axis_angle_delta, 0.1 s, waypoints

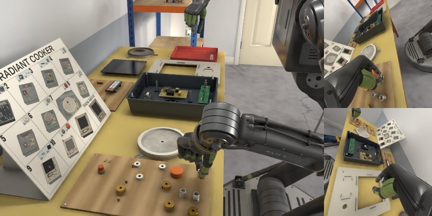R 383 -321 196, 1 1 -100, 53 85 1, 6, tips 15 32 125, 16 61 125, 6 43 74, -10 41 66, -22 39 59. L 305 407 41, 1 -1 -100, -40 92 -1, 2, tips 15 -35 124, 16 -59 125, 7 -44 67, -10 -40 59, -21 -40 53. Base. Camera 293 965 506, 16 -87 -47, -98 -18 0

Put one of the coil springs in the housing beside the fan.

right position: 0.0 0.0 0.0; rotation: 0.71 -0.34 -0.62 0.3; gripper: 0.6; thumb: 0.0 0.0 0.0; index: 0.0 0.0 0.0; middle: 0.0 0.0 0.0; ring: 0.0 0.0 0.0; little: 0.0 0.0 0.0
left position: 0.4 -0.6 0.7; rotation: 0.65 0.19 0.73 0.7; gripper: 0.1; thumb: 0.1 -0.9 -0.2; index: 0.2 0.9 -0.3; middle: 0.0 0.0 -0.2; ring: 0.0 0.0 -0.1; little: 0.0 -0.1 -0.2
base: 0.0 0.0 0.0
